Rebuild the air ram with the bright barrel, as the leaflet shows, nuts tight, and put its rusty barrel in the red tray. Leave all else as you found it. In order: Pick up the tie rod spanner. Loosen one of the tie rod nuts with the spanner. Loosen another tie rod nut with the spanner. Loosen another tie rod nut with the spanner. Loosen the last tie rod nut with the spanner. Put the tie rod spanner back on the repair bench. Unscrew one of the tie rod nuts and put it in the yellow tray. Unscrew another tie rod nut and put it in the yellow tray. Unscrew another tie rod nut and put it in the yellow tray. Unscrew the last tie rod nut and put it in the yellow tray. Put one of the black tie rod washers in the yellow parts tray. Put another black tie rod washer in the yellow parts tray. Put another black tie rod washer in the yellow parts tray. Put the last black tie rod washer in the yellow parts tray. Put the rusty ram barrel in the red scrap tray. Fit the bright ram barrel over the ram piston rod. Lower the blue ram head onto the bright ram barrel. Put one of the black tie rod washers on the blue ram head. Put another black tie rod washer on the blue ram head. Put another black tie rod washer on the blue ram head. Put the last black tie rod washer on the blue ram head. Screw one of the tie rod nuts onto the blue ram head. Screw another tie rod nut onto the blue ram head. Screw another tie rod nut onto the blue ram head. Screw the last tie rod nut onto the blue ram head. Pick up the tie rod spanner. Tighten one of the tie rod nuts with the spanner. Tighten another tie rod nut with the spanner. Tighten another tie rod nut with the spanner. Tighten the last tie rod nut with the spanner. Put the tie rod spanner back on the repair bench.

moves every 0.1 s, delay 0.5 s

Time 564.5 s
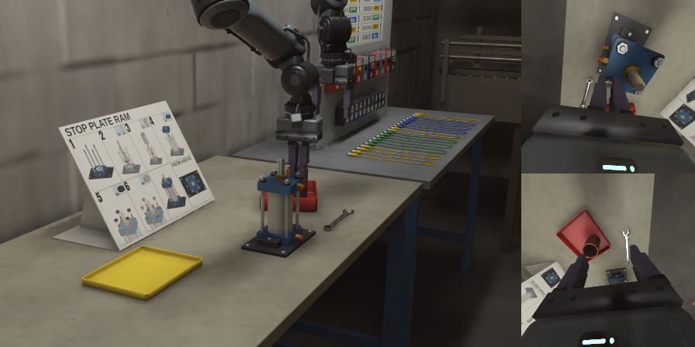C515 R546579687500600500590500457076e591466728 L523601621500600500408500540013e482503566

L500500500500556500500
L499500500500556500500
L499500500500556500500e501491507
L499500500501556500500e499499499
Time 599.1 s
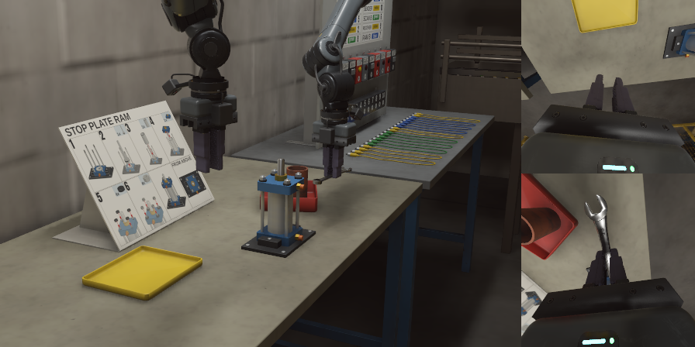C515 R546612651500600500585500447013e563496710 L479578547500600500570500571021e475467486

R500514500500500500517
R500507500
hold
hold
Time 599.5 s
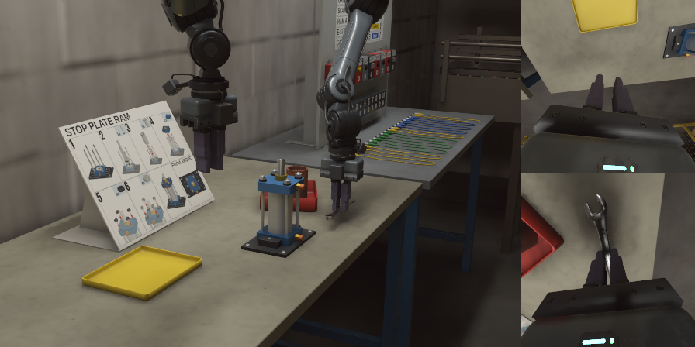C515 R551634654500600500590500456013e568507705 L479578547500600500570500571021e475467486

hold
hold
R500488500 L500500500500500500540
R500475500500500500540 L500500500500500500540
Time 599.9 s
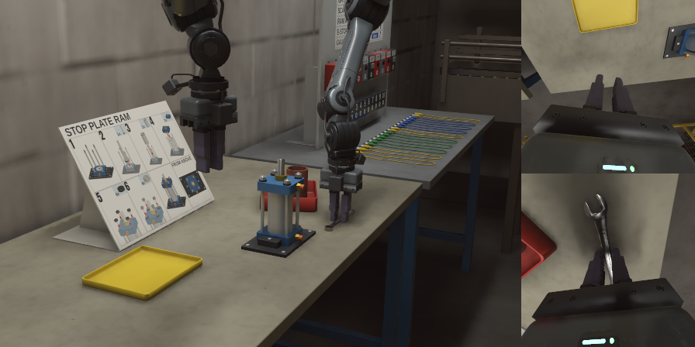C515 R551639654500600500590500457025e568511701 L479578547500600500570500571021e475467486

R500463501500500500540e502479519 L500500501500500500540
R500456500500500500540e502475520 L500500500500500500540
R500453500500500500540e504475520 L500500500500500500540
R500455500500500500540e505478517 L500500500500500500540
R500463500500500500540e503482512 L500500500500500500534
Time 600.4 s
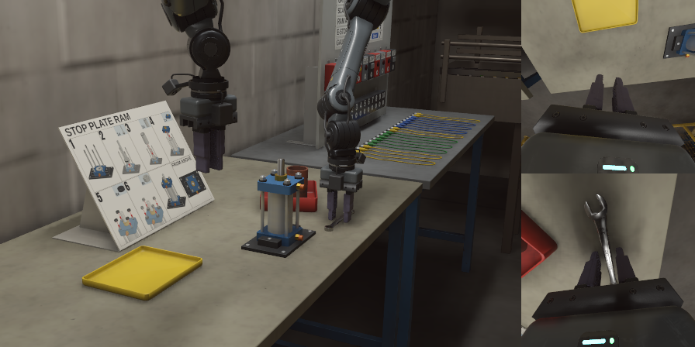C515 R551637654500600500590500456030e568510702 L479578547500600500570500571021e475467486

R500474500500500500536
R500487499
R500496499
hold
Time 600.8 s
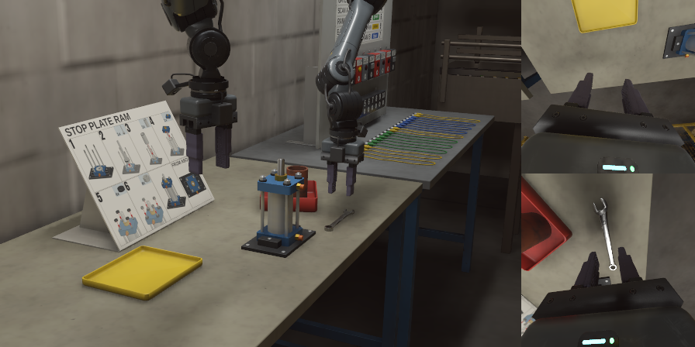C515 R551619654500600500590500456044e569500711 L479579547500600500570500571061e475467486

hold
hold
hold
hold
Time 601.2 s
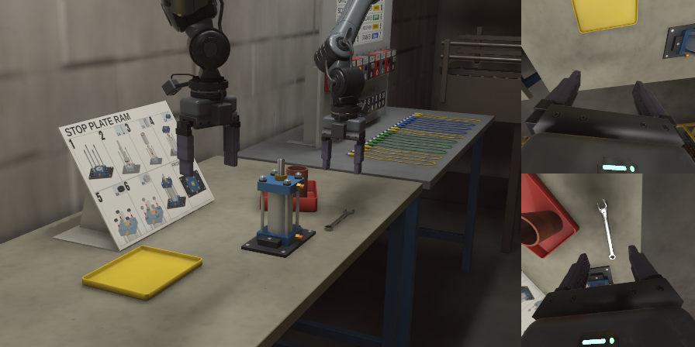C515 R551607654499600500590501456078e571494715 L479579547500600500570500571094e475467486

hold
hold
hold
hold
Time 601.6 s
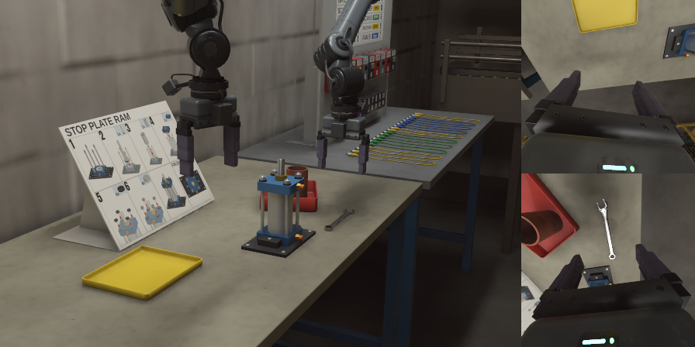C515 R551606654499600500590501456094e571494715 L479579547500600500570500571094e475467486

hold
hold
hold
hold
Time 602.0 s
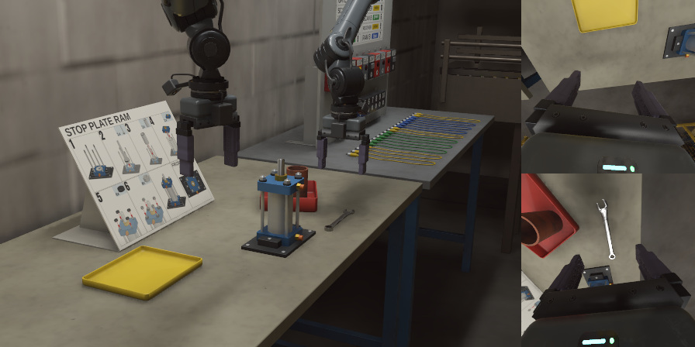C515 R551606654499600500590501456094e571494715 L479579547500600500570500571094e475467486

hold
hold
hold
hold
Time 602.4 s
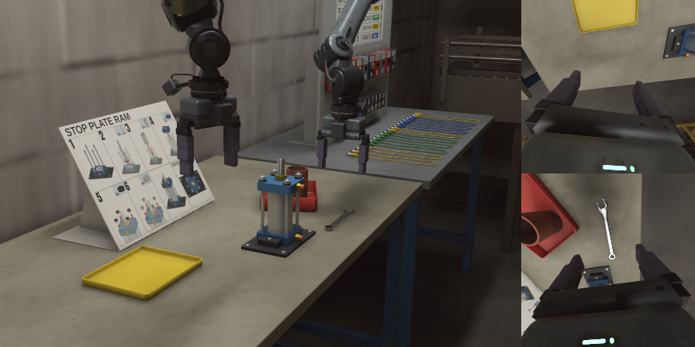C515 R551606654499600500590501456094e571494715 L479579547500600500570500571094e475467486

done
